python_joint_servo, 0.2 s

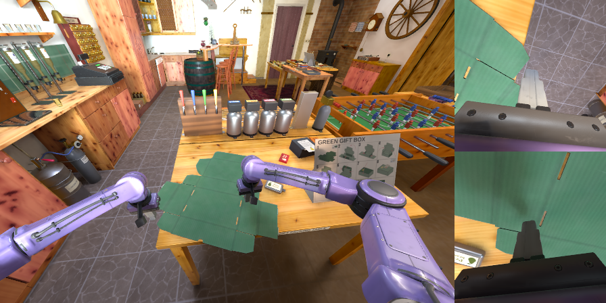R joints 80 47 91 103 -71 -99 86, 513 -181 47, 7 1 -100, -1 100 1, 0. L joints 79 53 92 104 -71 -99 82, 509 220 46, 7 0 -100, -1 100 0, 0. Torso joints 711. Base. Camera 135 -17 639, 77 -15 -63, -19 -98 0
right.servo_j([1.395, 0.829, 1.582, 1.790, -1.239, -1.726, 1.495])
right.gripper.move(0.000)
left.servo_j([1.373, 0.931, 1.604, 1.821, -1.241, -1.726, 1.439])
left.gripper.move(0.000)
torso.move(0.711)
base.move(0.000, 0.000, 0.000)

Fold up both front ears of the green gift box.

right.servo_j([1.414, 0.904, 1.572, 1.843, -1.140, -1.778, 1.490])
left.servo_j([1.392, 1.010, 1.591, 1.878, -1.154, -1.774, 1.432])
